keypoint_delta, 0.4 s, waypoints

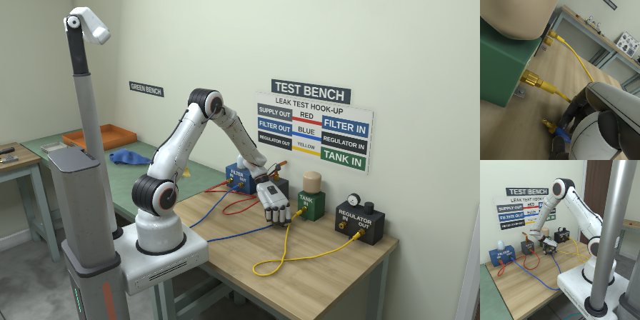R 133 876 1457, 1 100 0, 53 0 -85, 1, tips 24 50 155, 25 84 156, 9 62 105, -14 57 93, -30 56 84. Base. Camera 874, -1 37 93, 100 3 0

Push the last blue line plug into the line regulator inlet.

R499504501500500496496500503t502516492i503484492m500500494r500500496l501501496 B500500500
